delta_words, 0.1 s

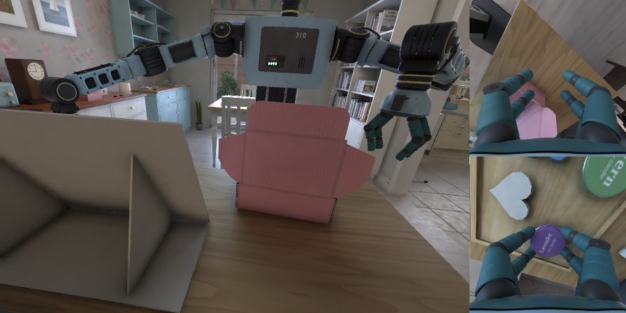R -460 294 582, 0 100 1, 30 1 -95, 35, tips 19 -25 130, 19 26 131, -19 27 131, -19 -27 131. L 374 152 464, 0 100 0, 53 0 -85, 43, tips 19 30 131, 19 -30 131, -19 -30 131, -19 30 131. Base. Camera 323, 2 38 92, 100 -5 0

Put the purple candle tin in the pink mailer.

R right 8 up 43 near 1 tipaway 0 close 15t500522492i500465484m500463483r500536484 L right 0 tipaway 0 open 1t500500500i500500500m500499500r500501500 B500500500
